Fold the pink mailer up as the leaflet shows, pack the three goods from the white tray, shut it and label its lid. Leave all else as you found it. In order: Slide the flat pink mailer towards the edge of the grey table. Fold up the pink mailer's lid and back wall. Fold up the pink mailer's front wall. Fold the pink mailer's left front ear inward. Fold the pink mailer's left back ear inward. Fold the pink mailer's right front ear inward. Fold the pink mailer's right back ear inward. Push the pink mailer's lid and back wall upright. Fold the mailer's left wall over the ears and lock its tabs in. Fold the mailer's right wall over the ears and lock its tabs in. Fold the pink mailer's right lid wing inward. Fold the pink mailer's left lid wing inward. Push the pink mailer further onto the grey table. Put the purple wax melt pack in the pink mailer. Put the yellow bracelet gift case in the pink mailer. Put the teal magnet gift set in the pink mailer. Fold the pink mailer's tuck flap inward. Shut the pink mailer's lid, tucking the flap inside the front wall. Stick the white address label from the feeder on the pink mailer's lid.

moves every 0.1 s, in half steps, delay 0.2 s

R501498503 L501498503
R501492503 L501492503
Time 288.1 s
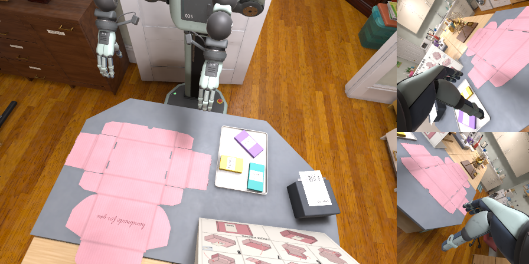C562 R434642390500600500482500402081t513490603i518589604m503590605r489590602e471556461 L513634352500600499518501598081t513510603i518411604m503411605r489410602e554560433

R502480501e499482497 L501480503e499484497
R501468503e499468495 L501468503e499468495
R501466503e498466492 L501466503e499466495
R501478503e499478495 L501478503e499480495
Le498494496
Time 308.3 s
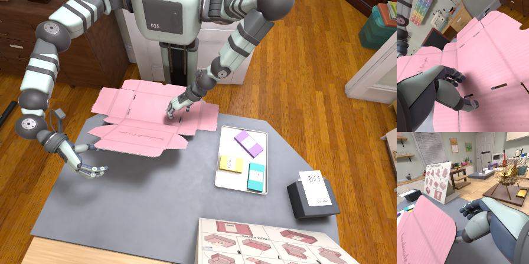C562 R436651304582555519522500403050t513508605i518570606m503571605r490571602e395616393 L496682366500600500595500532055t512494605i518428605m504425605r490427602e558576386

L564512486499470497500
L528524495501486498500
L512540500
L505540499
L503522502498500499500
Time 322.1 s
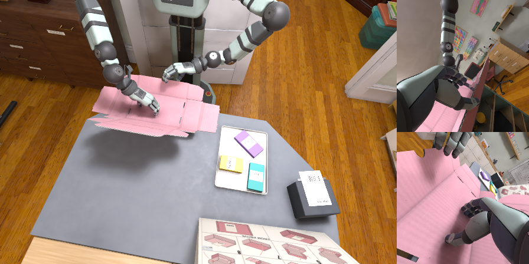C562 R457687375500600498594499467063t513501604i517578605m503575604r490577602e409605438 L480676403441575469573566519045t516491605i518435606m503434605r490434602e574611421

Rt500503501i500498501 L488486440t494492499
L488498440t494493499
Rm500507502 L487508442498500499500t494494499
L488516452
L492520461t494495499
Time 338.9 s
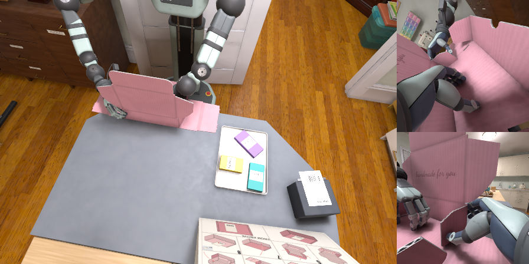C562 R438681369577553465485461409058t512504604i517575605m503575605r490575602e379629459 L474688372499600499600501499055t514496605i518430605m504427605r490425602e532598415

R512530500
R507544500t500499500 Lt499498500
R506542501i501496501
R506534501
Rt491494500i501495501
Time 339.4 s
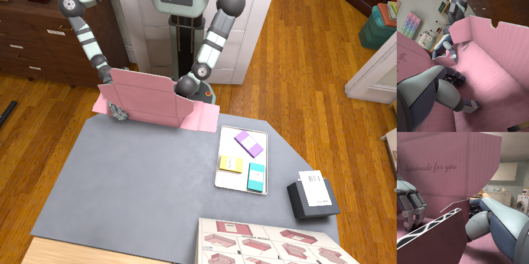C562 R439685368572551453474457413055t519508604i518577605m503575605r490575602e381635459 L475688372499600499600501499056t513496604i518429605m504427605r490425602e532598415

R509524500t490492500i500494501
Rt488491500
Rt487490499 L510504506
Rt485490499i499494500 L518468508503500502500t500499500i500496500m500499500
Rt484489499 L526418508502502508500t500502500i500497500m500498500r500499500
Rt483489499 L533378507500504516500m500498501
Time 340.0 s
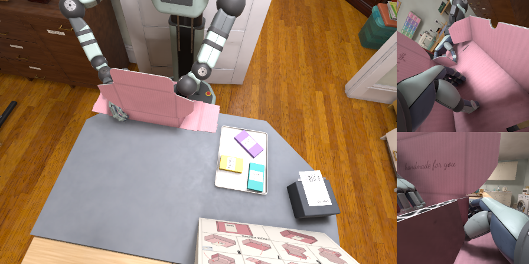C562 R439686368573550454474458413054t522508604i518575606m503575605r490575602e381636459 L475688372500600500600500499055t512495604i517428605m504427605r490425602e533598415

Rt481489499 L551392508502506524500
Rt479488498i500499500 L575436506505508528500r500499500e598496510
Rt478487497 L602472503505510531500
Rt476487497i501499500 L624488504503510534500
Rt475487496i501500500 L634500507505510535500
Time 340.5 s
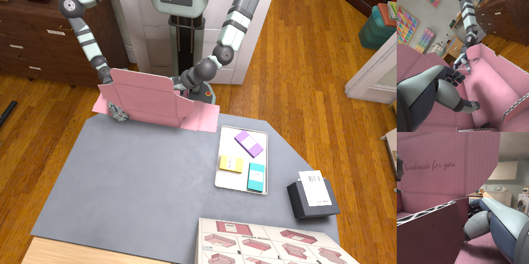C562 R439686368573550454474458413053t521508605i517572605m503575605r490575602e381636459 L486665375483598502598517495059t513497604i517425605m504425605r490425603e551586421

Rt473487495 L629508509504510532500
Rt472487494 L620520508505510531500
Rt471488494i501500501 L605532509504510530500
L585548505503508527500
L560564500503504523500
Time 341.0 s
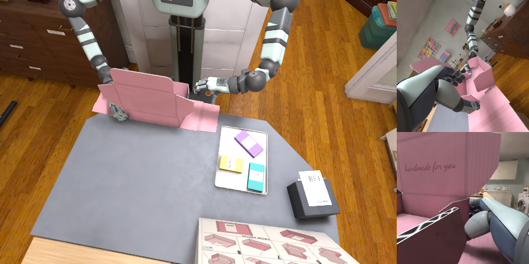C562 R439685368573550454474458413055t518506605i517574605m503575605r490575602e381636459 L519664378453588508587547487060t512497604i517425605m504425606r490424603e580603426

Rt489496499i501497500m500499500r500498500 L535574495504502516500
Rt494505500i500493500m500497500r500494500 L516582496505500512500
Rt496512500i500490500m500495500 L498572499502500508500
Rt494511500i500490500 L486552504
Rt492503500i500493500m500499500 L474526506
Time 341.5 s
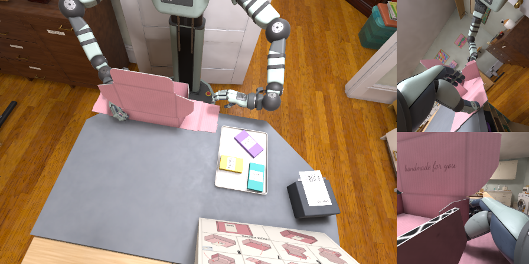C562 R439685368573550454474459413054t519508605i518575605m503574605r490573602e381636459 L534681378438578512576563485060t512497604i517425605m504425606r490424603e584634429

Rt491495500i500497500m500501500 L459502511
Rt491490500i500499500m500503500 L461492512
Rt491488500i501500500 L480494507
Rt491487501
Rt491487501i501500501m500501500 Lt500498501
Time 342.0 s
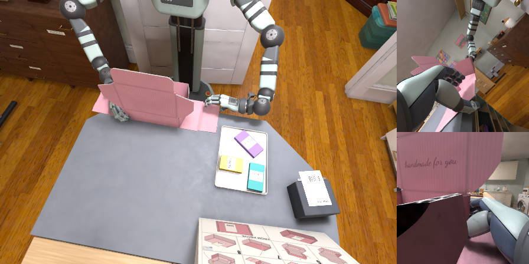C562 R440687368573551454474458413042t522518604i517572605m503572605r490569602e382636459 L527688379437577512575564485060t513497604i517425605m504425606r490424603e581636428

Rt491486501m500501500
Li500504500m500503500r500503500
Ri500499500 L499498506501498498500t500499500i500505500m500505500r500504500
Rt491486501m500501500 L500494507499498497500i500505500
L499490506499500497500i500505500m500505500r500504500
L500488504499500497500i500505500m500505500r500505500
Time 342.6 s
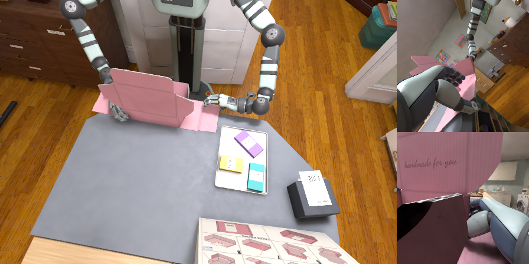C562 R439687367572551453474458413045t522517604i517574606m503574605r490569602e382637459 L527688380437577512576564486059t513499605i517428605m504427606r490426602e582635428

Ri501500500 L501484503499498497500i500505500m500505500
Rt490485500 L498480503500498493500i500505500m500505500r500505500
L495472501498500487500i500505500m500506500r500505500
L488464500496502484500i500505500m500506500r500505500
Ri500499500 L485460498497500482500i500505500m500506500r500506500
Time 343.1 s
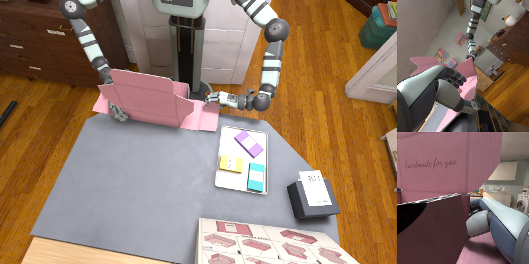C562 R440687368573551453474458413045t522517605i517575605m503574605r490569602e382637459 L526685380440579511578561487052t513499604i517435605m504434606r490432603e583628427

L481456496497500482500t499500500i500505500m500506500r500506500
L476458493497500482500i500505500m500506499r500506500
L471460490496500479500i500505500m500506499r500506500
L466460487496500479500i500505500m500505500r500506500
L460462486496502479500i500505500m500504500r500506500
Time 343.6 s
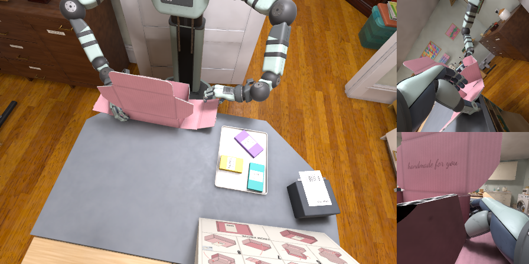C562 R440687368573551453474458413046t522516604i517575605m503574605r490569602e382637459 L523674379454588508587547485045t514500604i517442605m504443605r490441603e580609424

L455466486494502478500i500505500m500504500r500506500
L452470487495500476500i500505500m500505500r500506500
L450476490497500477500i500505500m500505500r500506499
L452482496496500479500i500505500m500505500r500506499
L454484499495500481500i500505500m500505500r500506500
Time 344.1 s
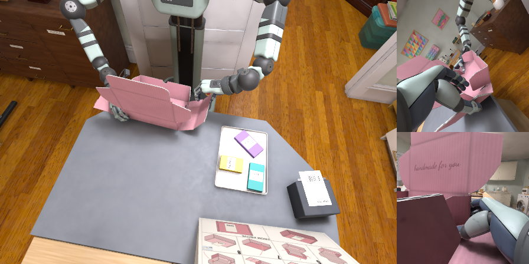C562 R440687368573550453473458413047t523515604i517575605m503574605r490569602e382637459 L513665374473596505595527483038t514500604i517449605m504450605r490450603e568592423

L455488502496500479500i500506500m500505500
L458492506497500477500t500495500i500501499m500500499r500504500
L451496509496500475500t500489501i500503498m500500499
L446500513495500472500t500483500i500505497m500501498
R503516506 L447504516493500468500t500482500i500506497
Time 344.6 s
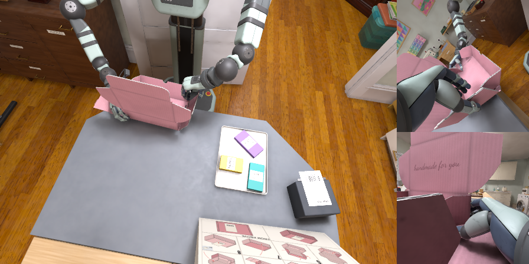C562 R440687368573550453473458413047t523515604i517575605m503574605r490569602e382637459 L502661373491600502598509483031t513500604i517456606m504457605r490457603e552582423

L455508514493500468500t500485499m500502499
L470514508492500466500t501483497i499510497m500509499r500503500
L485520505492500461500i499509498m500509499
L499528502492500458500t500487497
L512536500493502459500t500488497
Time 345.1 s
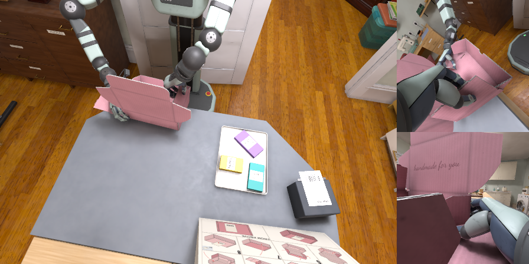C562 R440687368573550453473458413047t523515604i517575605m503574605r490569602e382637459 L489663376523597496596477483008t513482604i517464602m504459603r489459602e530575426

L517534498495500469500t500487497
L513522501t501487497
hold
Lt502486496m500501500
hold
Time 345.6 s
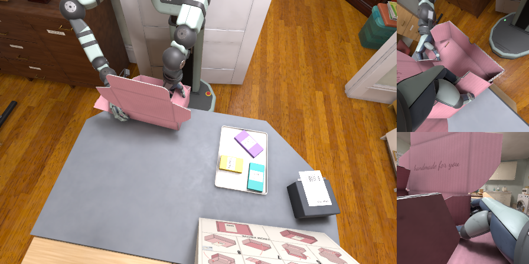C562 R439687368573550453473458413047t523515604i517575605m503574605r490569602e382637459 L491668375551586491585449485000t513478604i517468602m503466603r490462602e514578430

Lt503486496
L504504500502502501500t502490498i500502499
L509496496503506506500t500497500i500501500m500500499
L511488493503510511500t500501500i500499500m500499500
L510482490504512514500r500499500
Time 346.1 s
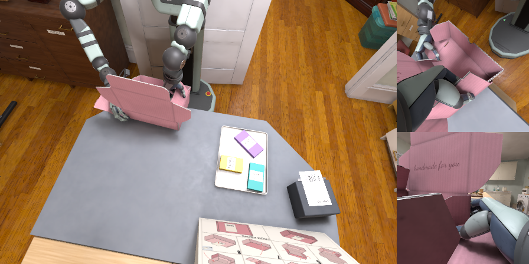C562 R440687368573550453473458413047t523515604i517575605m503574605r490569602e382637459 L492668375550586490584449484000t513478604i517467602m503466603r490462602e514578430

L510478487505510515500t499501499m500499500r500498500
L509478489506504517500i500498501m500498500
L508480491504502521500t500502500i500495502m499496500r500496500
L508482493506500522500t500503500i500490503m499496500r500496500
L507484495505500519500t500503500i500494502r500496500
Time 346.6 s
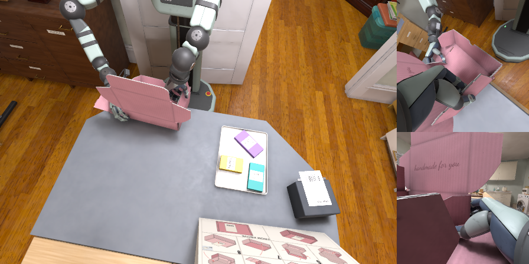C562 R440687368573550453473458413047t523515604i517575605m503574605r490569602e382637459 L493663372537592490589462476003t512482603i517468602m503464603r490460602e522577427

L505492496503500511500i500496501
Lm500499500
hold
hold
hold
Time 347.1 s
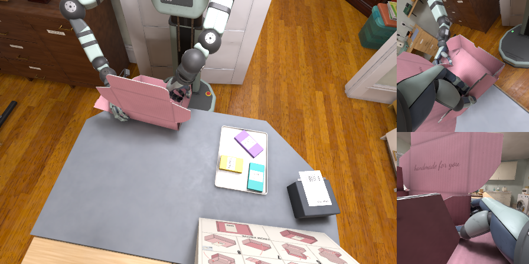C562 R440687368573550453473458413048t523515604i517575605m503574605r490569602e382637459 L494661371527596493593472475010t513486604i516465603m502460603r490456602e530578425

Lt499499500
L502500504t499498500
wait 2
Lt501497500i501495502m500499501
Lt501493500i501496502m501498502r500504500
Lt502485499i500501500m501500501r500506500
Lt502477495i499507497m501503499
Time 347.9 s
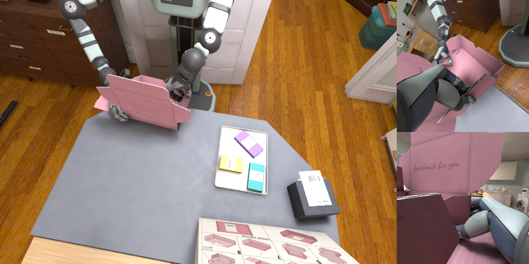C562 R440687368573550453473458413047t523515604i517575605m503574605r490569602e382637459 L494661371527596493593472475010t512485604i517464603m503460603r490456602e530578425

Lt503475492i499511494m501505497
Li498511494
L501500503t502479492i496513493m500506498
Li497514492
Lt502479492m501506498r500501500
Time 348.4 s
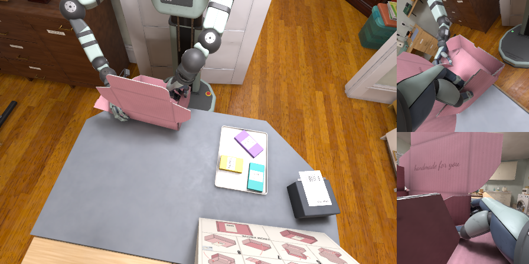C562 R440687368573550453473458413047t523515604i517575605m503574605r490569602e382637459 L494661371527596493593472475000t513473603i518463604m504462603r489461602e530578425

hold
hold
L497504505499498495500
L493508508497496489500
L494510510498494487500
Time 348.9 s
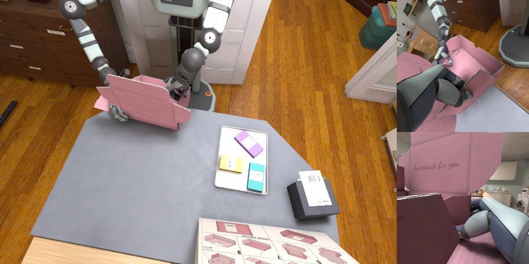C562 R440687368573550453473458413048t523515604i517575605m503574605r490569602e382637459 L494661371527596493593472476000t513474603i518464603m504463603r489462602e530578425

L499514511498494487500
L503518511497496485500
L506522510497498485500t504477492r501503498
L508524509497500485500
L509524508497500485500
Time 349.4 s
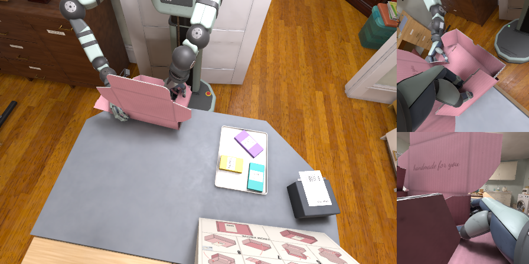C562 R440687368573550453474458413048t524514604i517575605m503574605r490569602e382637459 L493663373540591491589459481000t512474603i517465603m504463603r489462602e523576427

L509524508498500487500
L508524507499500490500e489512496
L508524507500500491500
L509524505500500493500
hold
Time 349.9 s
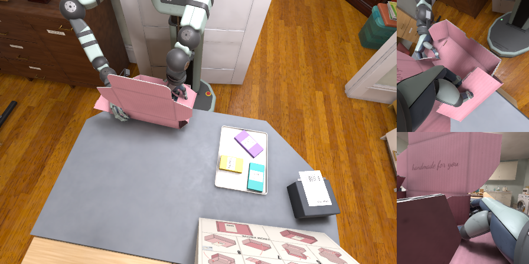C562 R440687368573550453474458413048t524514604i517575605m503574605r490569602e382637459 L494668373551585489584448482000t512474604i518464603m504463604r490462602e516578429

L501510505
hold
hold
L502494504504502514500t502488497i499507497m500503499r500501500
L508480502507502527500t500501500i500501500m500501500r500501500
L514472499509502533500i501500500m500499500r500499500
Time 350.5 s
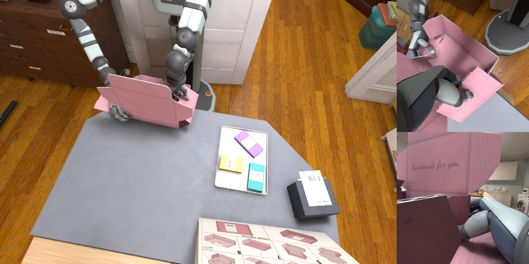C562 R440687368573550453474458413048t524514604i517575605m503574605r490569602e382637459 L495670373553584488582445483000t512475604i518464603m504463604r490462602e515579429

L519470495509502533500t500501500i502500500
L521466491510500535500i500499500m500498499r500498500
L524464491509500540500t500501500r500498500
L534464489510502543500t500504500i500494501m500494500r500494500
L543462485511500545500t500507500i500488501m500487501r499486502
